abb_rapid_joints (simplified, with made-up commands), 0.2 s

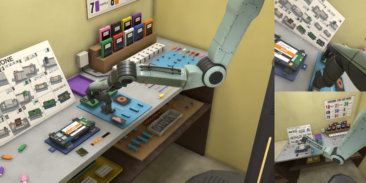R joints -49 12 91 -36 -79 56, 531 351 55, 10 -2 -99, 99 -14 10, 29, tips 22 23 129, 22 89 131, 8 52 89, -14 49 79. Torso joints 682. Camera -282 1248 874, 48 -70 -52, -82 -57 1
MoveAbsJ [-49.3,12.5,91.0,-35.8,-79.2,56.2], v10, fine, tool0;
g_MoveTo 28.9;
Set_thumb [22.2,22.8,129.1];
Set_index [21.9,89.3,130.7];
Set_middle [7.9,52.1,89.1];
Set_ring [-13.6,48.5,79.5];
Set_torso [681.7];

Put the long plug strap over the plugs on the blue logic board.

MoveAbsJ [-45.6,6.4,99.3,-32.6,-80.1,51.3], v300, fine, tool0;
g_MoveTo 28.7;
Set_thumb [22.3,22.5,129.1];
Set_index [21.9,89.6,130.6];
Set_middle [7.9,51.9,88.8];
Set_ring [-13.6,48.6,79.0];
